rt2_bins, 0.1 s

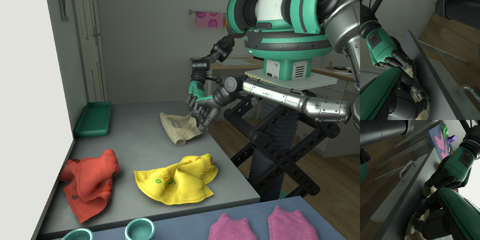R 315 -88 756, 41 0 -91, -1 100 -1, 0, tips 16 40 123, 17 54 124, 6 45 63, -10 43 56, -22 42 51. L 312 31 756, 40 0 -92, -1 100 0, 0, tips 16 -38 123, 17 -53 124, 7 -45 63, -11 -43 56, -22 -42 51. Base. Camera 562 718 1089, -22 -89 -39, -97 23 2

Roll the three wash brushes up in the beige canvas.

0 128 128 128 128 128 128 255 128 128 128 128 128 128 128 128 128 128 128 128 128 128 128 128 128 128 128 128 128 255 128 128 128 128 128 128 128 128 128 128 128 128 128 128 128 128 128 128
